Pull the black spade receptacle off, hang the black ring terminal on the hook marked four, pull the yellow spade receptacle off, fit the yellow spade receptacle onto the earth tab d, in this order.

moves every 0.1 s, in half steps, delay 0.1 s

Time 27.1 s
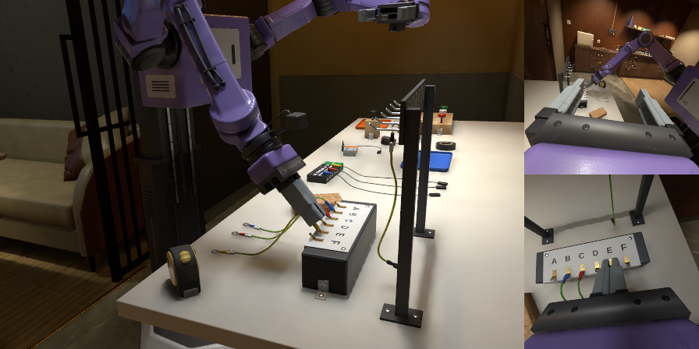C517 R524568410559575470457498410004e452461464 L576483529435507425424498565094e556462633

R482486496506492497500e500498502
R488484501491506505500e488488503
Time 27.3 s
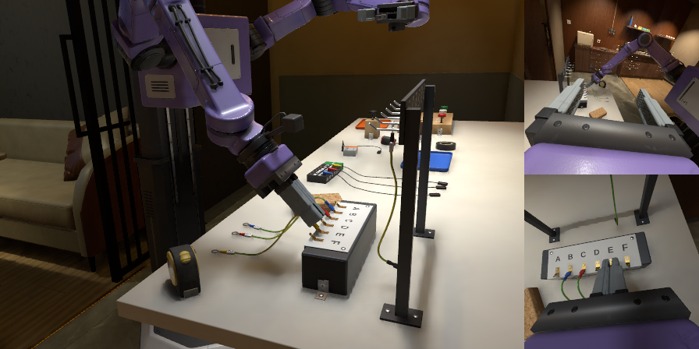C517 R524567410564574480464506407004e451463462 L576482529435507425424498565094e556462633

R489484505483518508500e483480504
R491486511483518508500 L492494503
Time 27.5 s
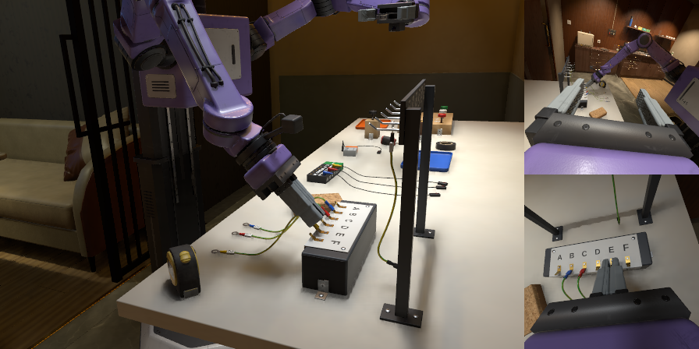C517 R524567410563575478463504407004e451463462 L577483530435507425424498565094e556462633

R491488513487516509500
R489490513493508505500
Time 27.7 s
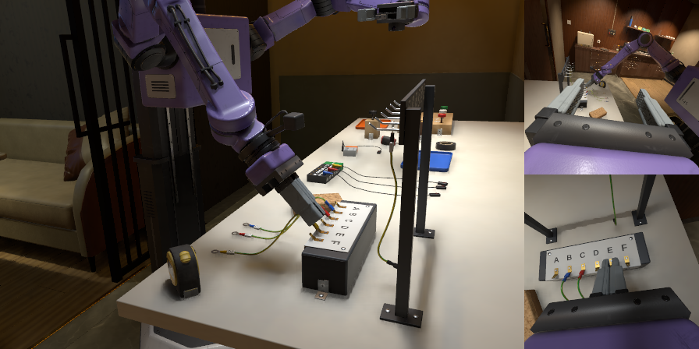C517 R524567410560575471457499410004e450462463 L576482530435507425424498565094e556462633

R489492511500500502500e456506481
R487494509508492497500e361554427
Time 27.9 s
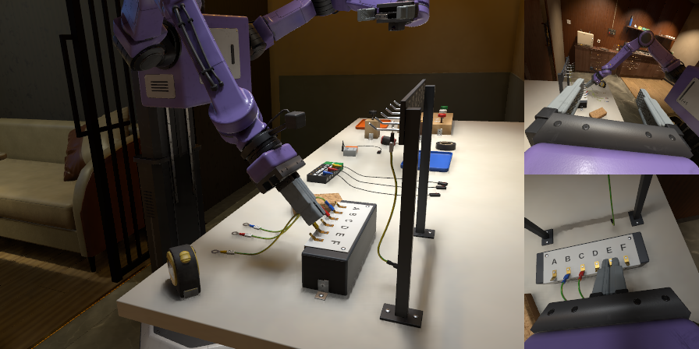C517 R524567410557575466454495411004e454460465 L576482529435507425424498565094e556462633

R487494505515486495500e302608409
R486490499519480492500e295646423
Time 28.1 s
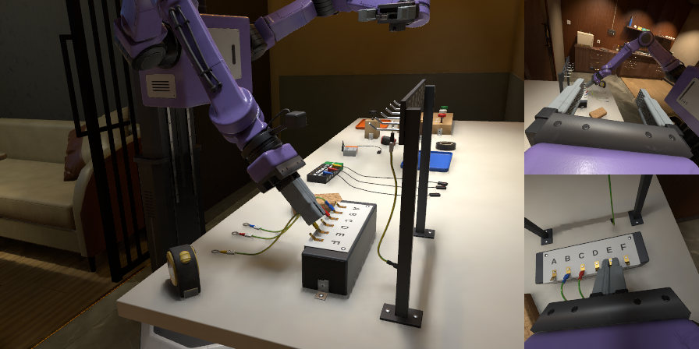C517 R524567410558575468455496411004e449462462 L576483530435507425424498565094e556462633

R484486494515484493500e348624454 L498498504
R488486499502496498500e441540488
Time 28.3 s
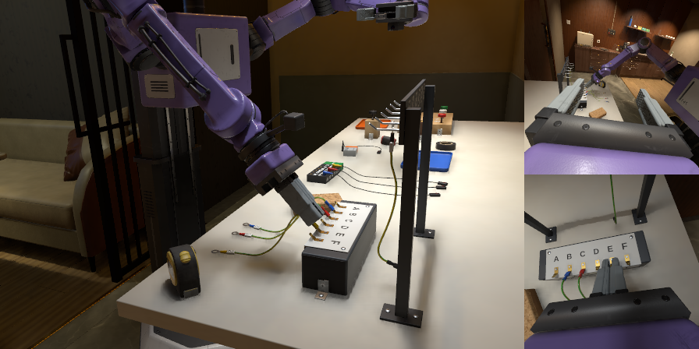C517 R523567410560576474460501409004e433472454 L575482530435507425424498565094e556462633

R488486501490510503500e523454512 L501500506
R491486505483516506500e562418522 L495496508
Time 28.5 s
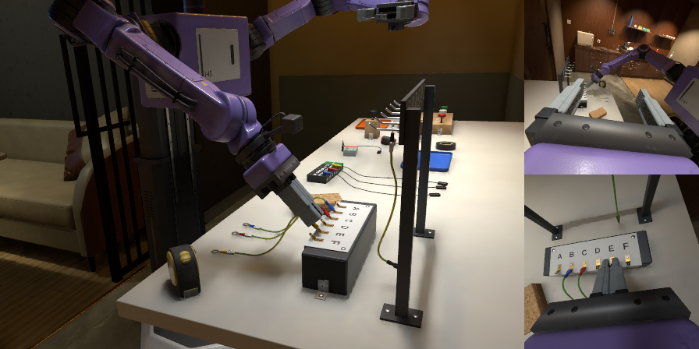C517 R523567410563575480463506407004e424481452 L576482530435507425424498565094e556462633

R491488509485514507500e546438519 L494496503
R491488511487514507500e504484504 L494496501
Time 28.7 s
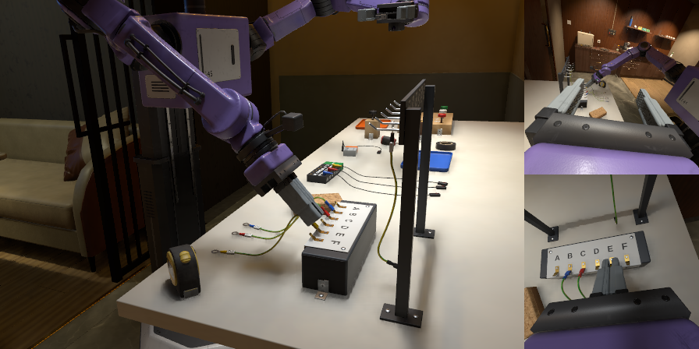C517 R523567410560575472458499409004e432472455 L576482530435507425424498565094e556462633

Re484502498
R491490509500500498500
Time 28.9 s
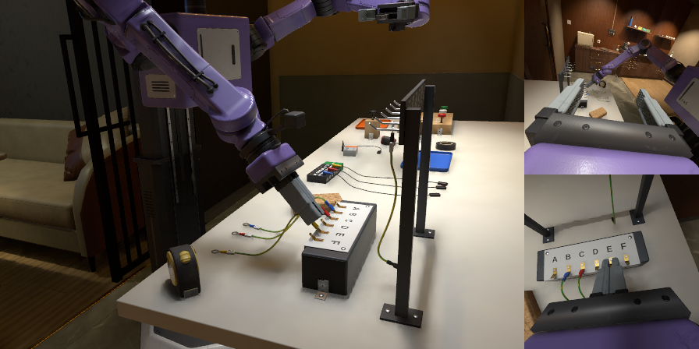C517 R523567410557575468456496410004e432471455 L577483530435507425424498565094e556462633

R489500513510490497500e567444529
R488492503513486495500e631412558
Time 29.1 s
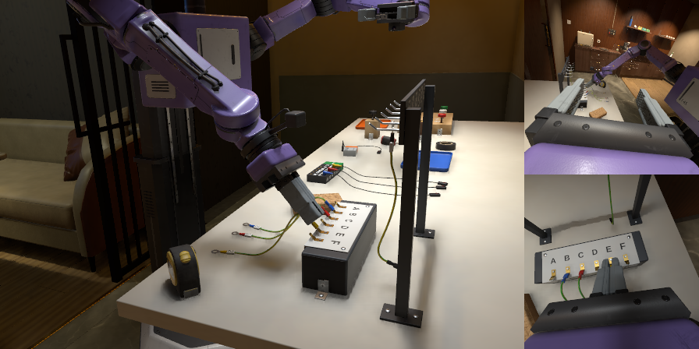C517 R523567410558575467455496411004e433471455 L576482529435507425424498565094e556462633

R486486495515484493500e638420564
R485484490515486495500e602452549
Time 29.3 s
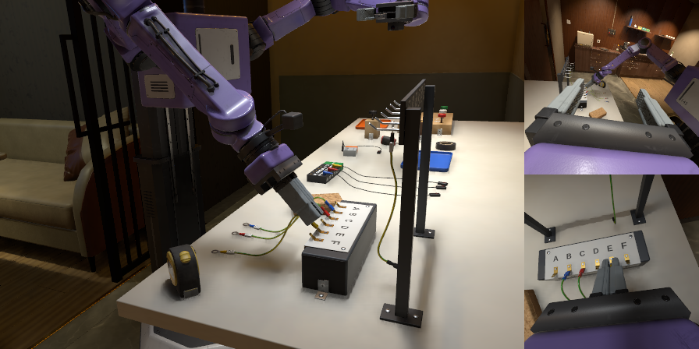C517 R523567411561574473459501409004e445464460 L575482529435507425424498565094e556462633

R488484495504496500500e544478525
R490486499491508505500e497484508
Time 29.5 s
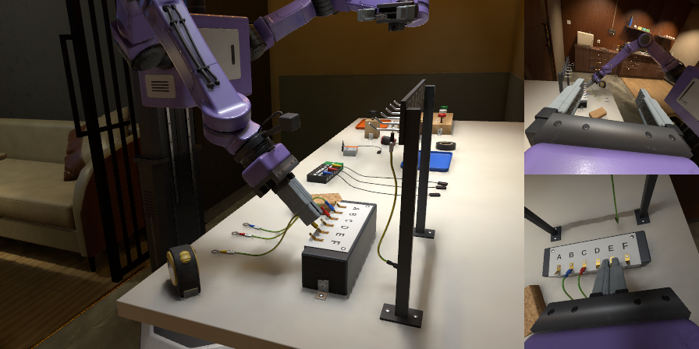C517 R523567410563574478463505407004e449462462 L576483530435507425424498565094e556462633

R490488503e484486502
R490490503492508503500
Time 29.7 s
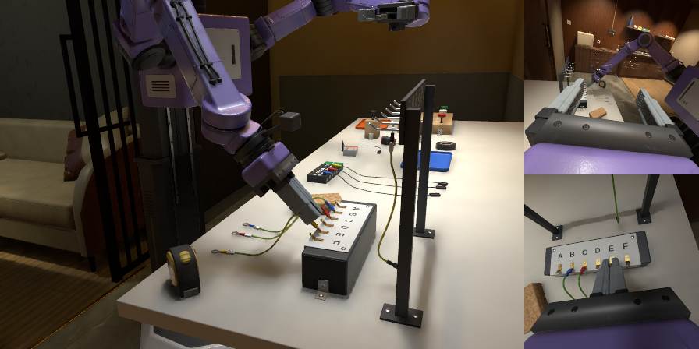C517 R523567410562575478462504407004e450462463 L576482530435507425424498565094e556462633

hold
hold
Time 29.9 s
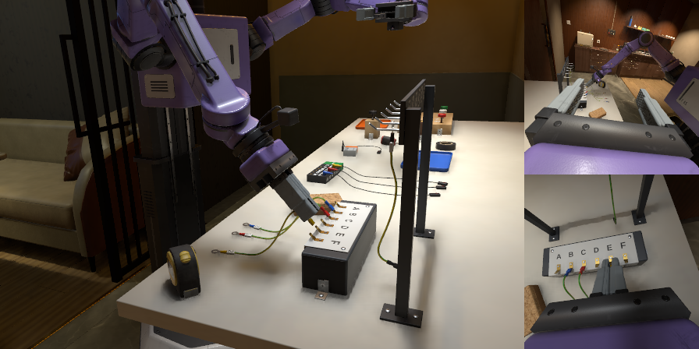C517 R521565410561575473459500409004e448461463 L575482530435507425424498565094e556462633

hold
hold
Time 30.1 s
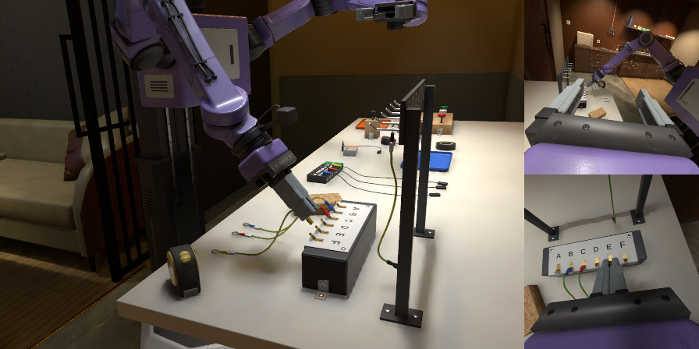C517 R521565410561575473459500409004e448461462 L575482530435507425424498565094e556462633

R500498502 L500500504
R499496506 L498500502
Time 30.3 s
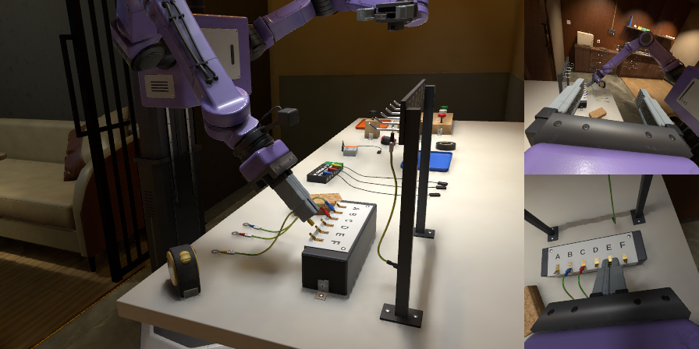C517 R521565410560575473459500409004e448461462 L575482530435507425424498565094e556462633

R501492512 L500500500
R504490524e488486503
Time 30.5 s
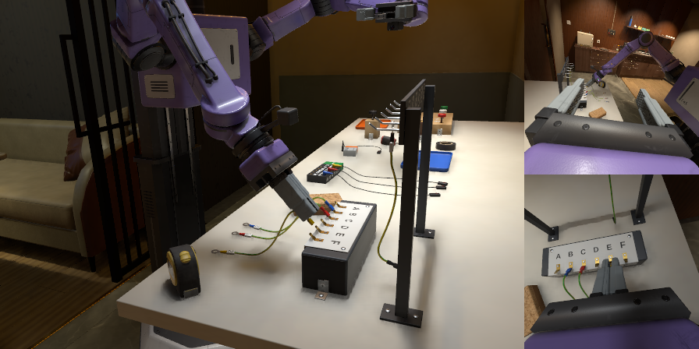C517 R521565411561575473459500409004e448461463 L575482530435507425424498565094e556462633

R510488541e503476514
R513492546
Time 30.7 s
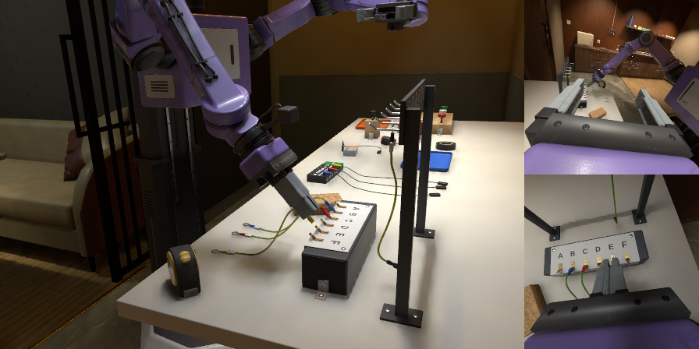C517 R522565412561575473459500409004e447460463 L576482530435507425424498565094e556462633

R519500534
R516504518
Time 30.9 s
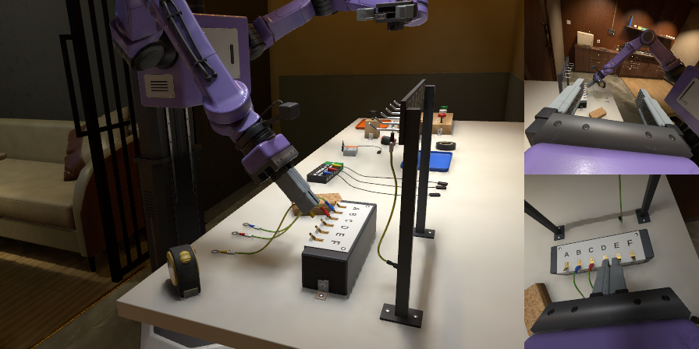C517 R523564417561575473459500409004e449457465 L575482530435507425424498565094e556462633

hold
R504504500
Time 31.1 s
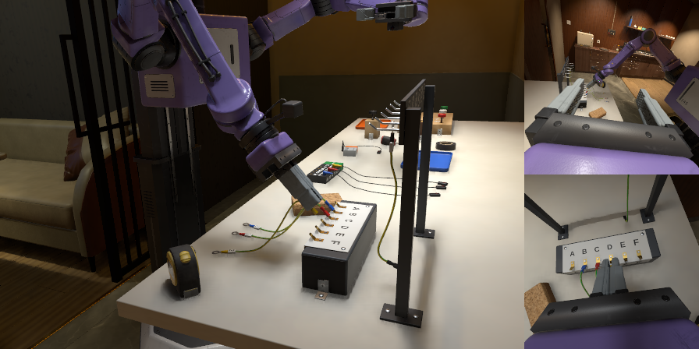C517 R524564418560575473459500409004e450457465 L575482530435507425424498565094e556462633

hold
hold
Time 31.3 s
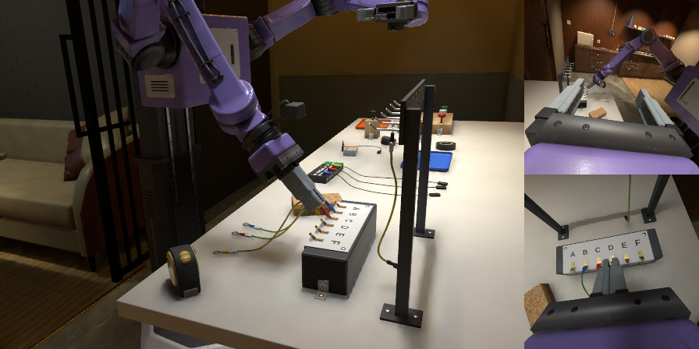C517 R525564418560575473459500409004e451457466 L576482530435507425424498565094e556462633

hold
hold
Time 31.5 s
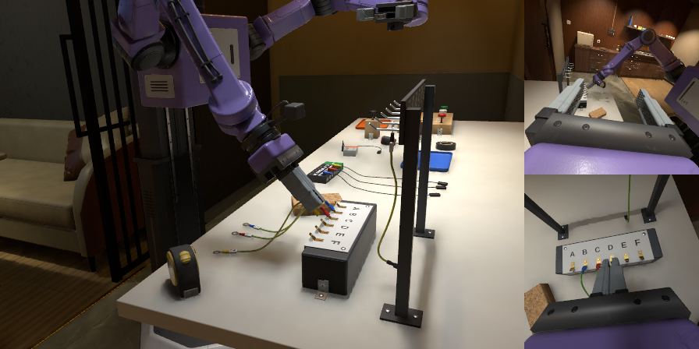C517 R525564418561575473459500409004e451457465 L575482530435507425424498565094e556462633

hold
hold
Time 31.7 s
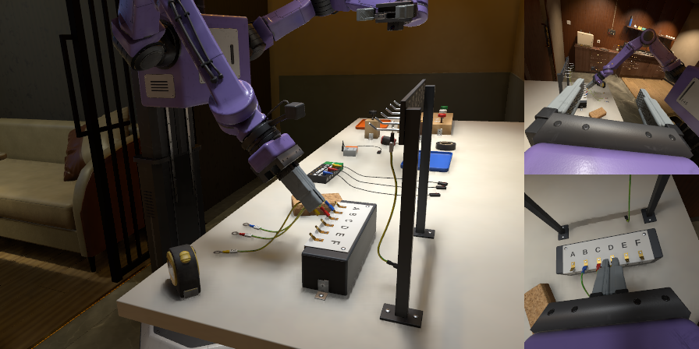C517 R525564418560575473459500409004e451457466 L576482530435507425424498565094e556462633

hold
R500502500
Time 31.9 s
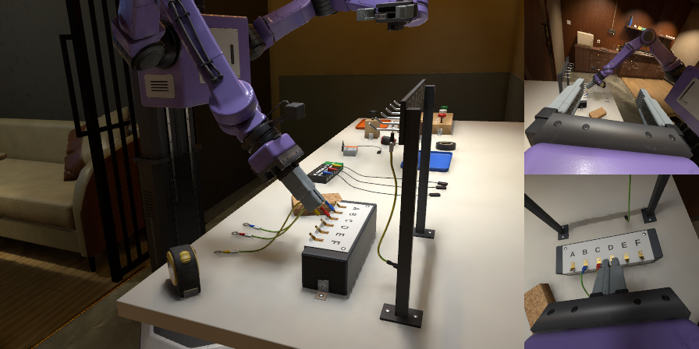C517 R525565418560575473459500409004e451457466 L575482530435507425424498565094e556462633

R500504498
R502508496
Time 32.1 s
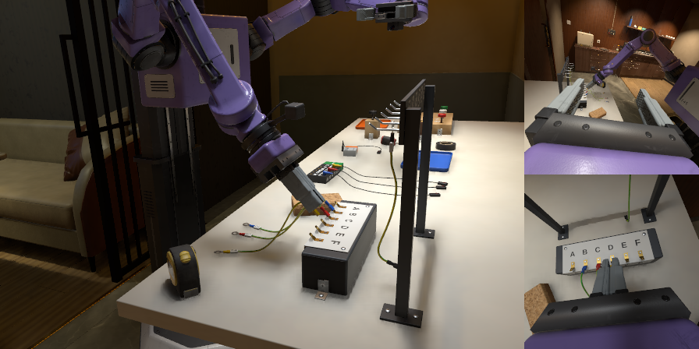C517 R525565418560575473459500409004e451457466 L575482530435507425424498565094e556462633

R504508496
R508508497
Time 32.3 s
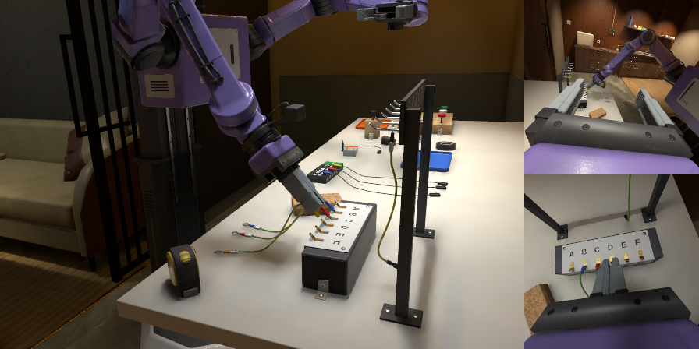C517 R525565418560575473459500409004e451458465 L575482530435507425424498565094e556462633

R508508497
R506506497
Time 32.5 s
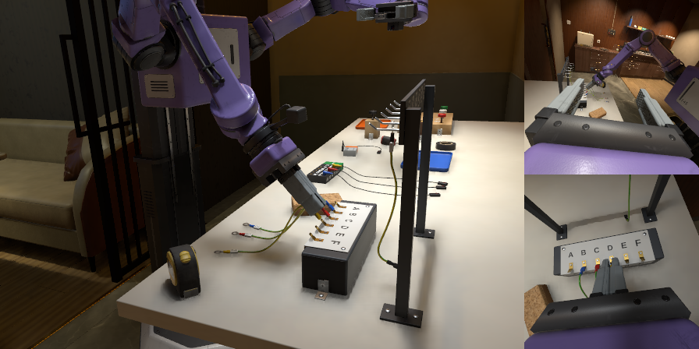C517 R525566417560575473459500409004e452459465 L575482530435507425424498565094e556462633

hold
hold
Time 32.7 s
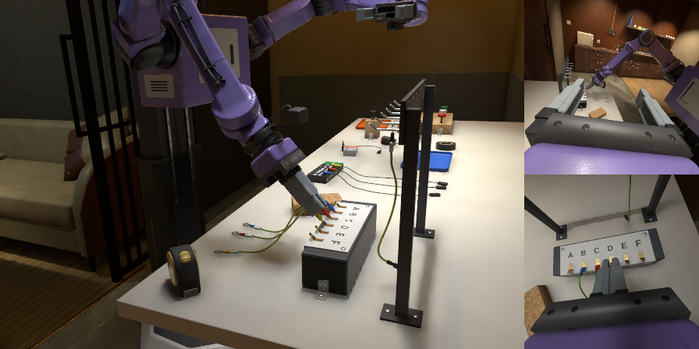C517 R526566417560575473459500409004e452459465 L575482530435507425424498565094e556462633

hold
R504504498
R506506497500502498500
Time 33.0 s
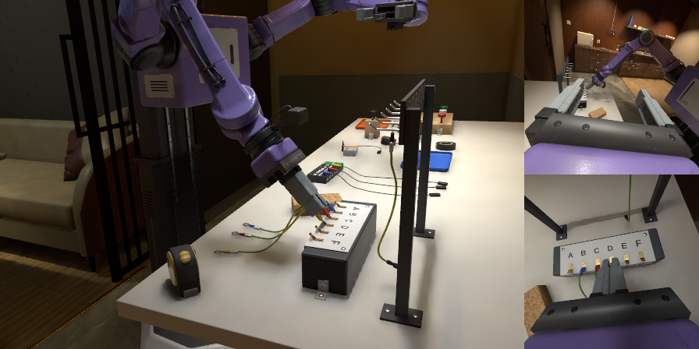C517 R526566417560575473459500409004e452459465 L575482530435507425424498565094e556462633

R510510497
R515512495
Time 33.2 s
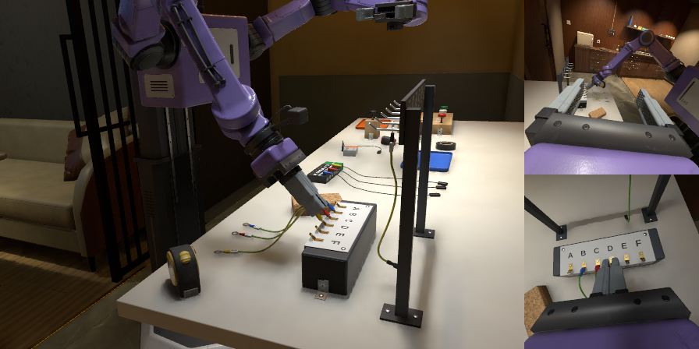C517 R526566417561575472459500409004e453459465 L575482530435507425424498565094e556462633

R517514494498500498500
R521518494
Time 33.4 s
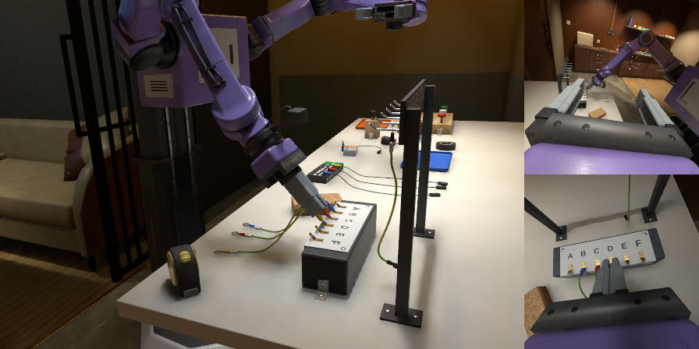C517 R526566417561575472458500409004e453460465 L575482531435507425424498565094e556462633

R523520492498498496500
R525522492
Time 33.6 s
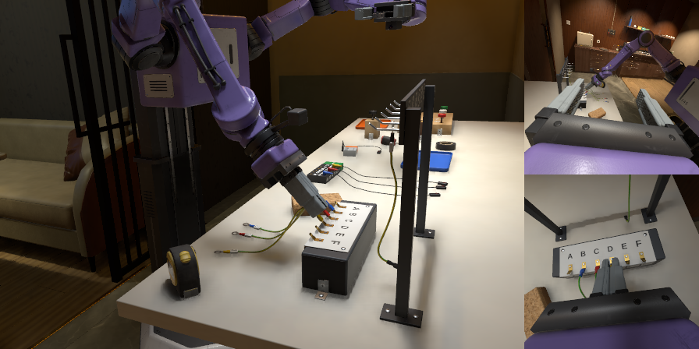C517 R526567417561574472458500409004e455460465 L574481531435507425424499565094e556462633

R527524493500498496500 L509504495
R527524493
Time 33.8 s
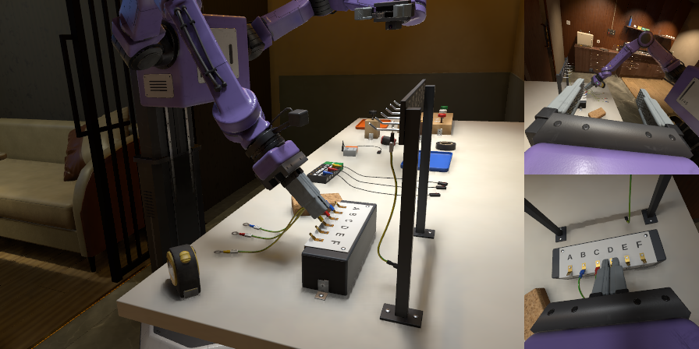C517 R527567417562573471458499409005e456461465 L574481531435507425424499565094e556462633

R525522494
R523520494
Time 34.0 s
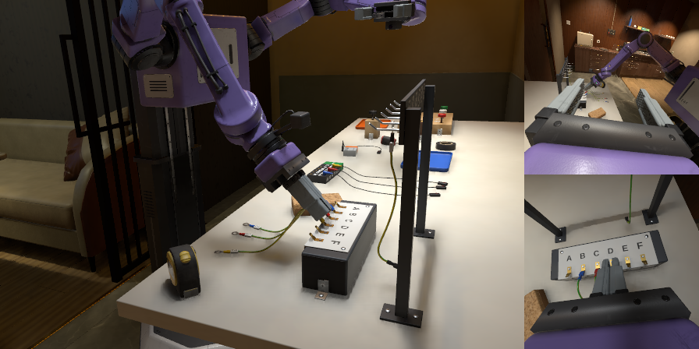C517 R528568417562573472459500409004e456461465 L574481531435507425424499565094e556462633

R521520496500500496500
hold
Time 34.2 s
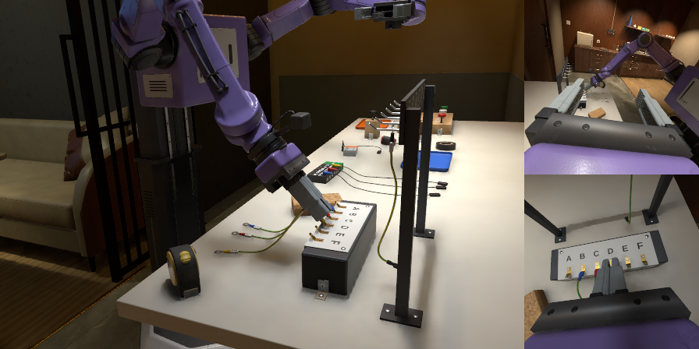C517 R528568417562573471459500409004e456462465 L574481531435507425424499565094e556462633

R521522496
hold
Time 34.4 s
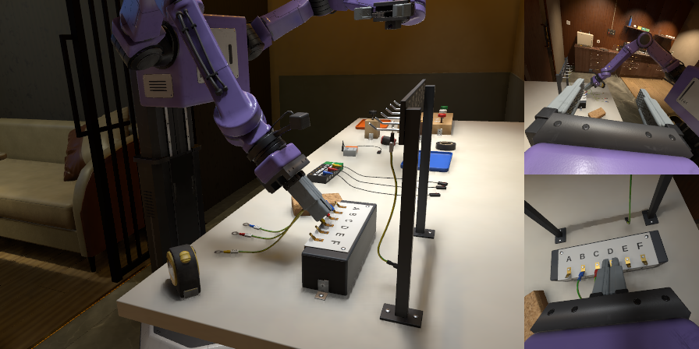C517 R528568417563572471458500409004e457462465 L574481531435507425424499565094e556462633

hold
R521522496
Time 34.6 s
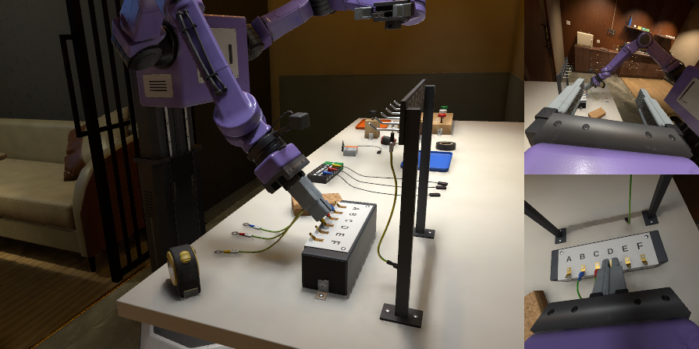C517 R528568417563572471458500409004e457462465 L574481531435507425424499565094e556462633

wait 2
R513514495
R503508494
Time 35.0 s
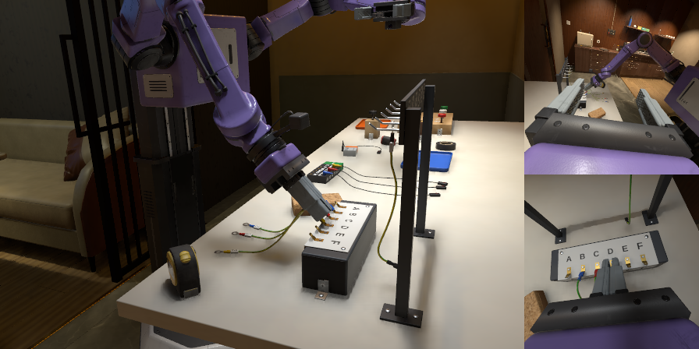C517 R528568417563572471458500409004e457462465 L574481531435507425424499565094e556462633

R496502496
R492498495 L507504495
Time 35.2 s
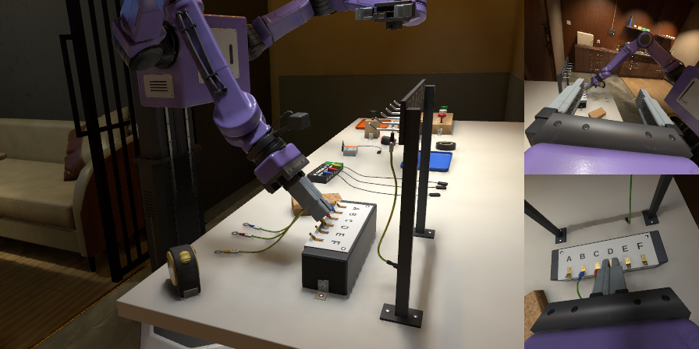C517 R528568417563572472459500409004e456462465 L575482531435507425424498565094e556462633

R492496495
R492496495 L496500498
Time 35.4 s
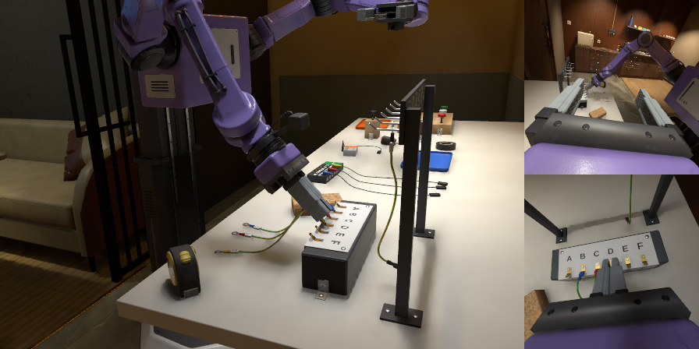C517 R528568417563572472459501409004e455461465 L576482531435507424424498565094e556462633

R492496495
hold
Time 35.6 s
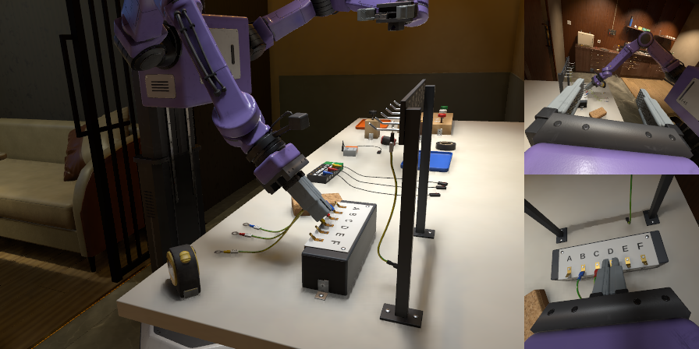C517 R528568416564572473459501409004e455461465 L576482530435507424424498565094e556462633

R490496495498502500500
R490496495
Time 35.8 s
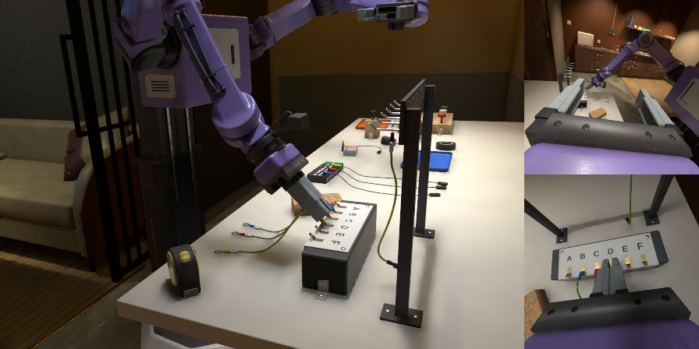C517 R528568416564572473459501409004e454461464 L576482530435507424424498565094e556462633

R490496495
hold
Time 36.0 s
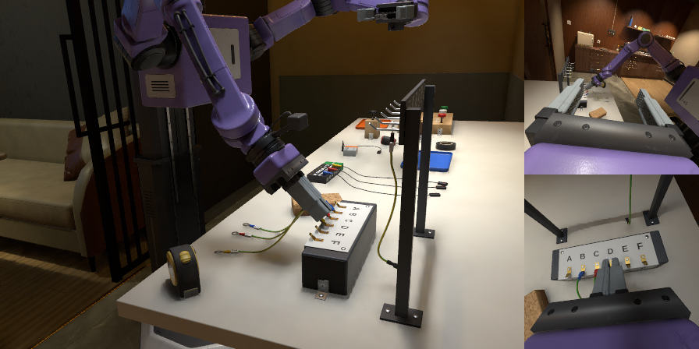C517 R528568416564572472459501409004e455461465 L576482530435507425424498565094e556462633

R490496495 L496498500
R492498497500502502514
R500500500 L498498502
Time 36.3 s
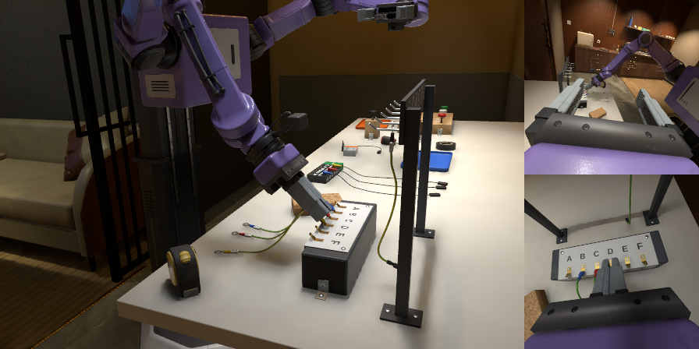C517 R528568416564572472459501409004e455461465 L576482530435507425424498565094e556462633

R502500502
R506500505
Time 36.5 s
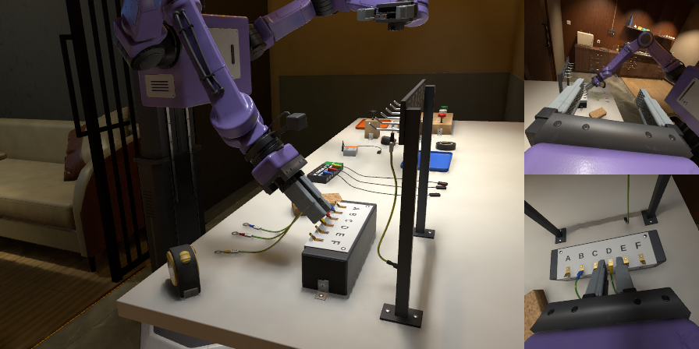C517 R527568416563572472458501409018e454461465 L575482530435507425424498565094e556462632

R499494506
R489484509
